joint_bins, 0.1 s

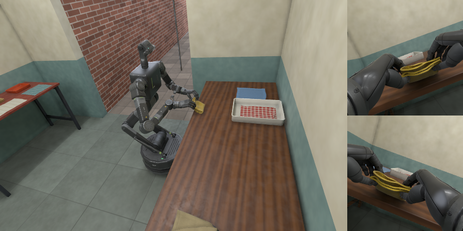R joints 31 40 -69 129 -38 -59 94, 435 -38 61, 62 40 -68, 74 0 68, 8, tips 15 36 124, 22 58 126, 4 59 127, -12 49 121, -28 51 109. L joints 8 32 -43 130 -32 -45 72, 432 58 63, 62 -40 -67, -74 -1 -68, 8, tips 16 -37 124, 21 -61 125, 4 -60 124, -12 -55 122, -28 -57 109. Torso joints 250. Base. Camera 829 -1388 986, -33 74 -58, 94 31 -13

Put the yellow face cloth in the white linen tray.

133 128 130 130 142 125 123 0 128 128 128 128 128 128 128 128 128 128 128 128 128 128 128 135 128 127 130 140 119 123 0 128 128 128 128 128 128 128 128 128 128 128 128 128 128 128 128 128 128 128
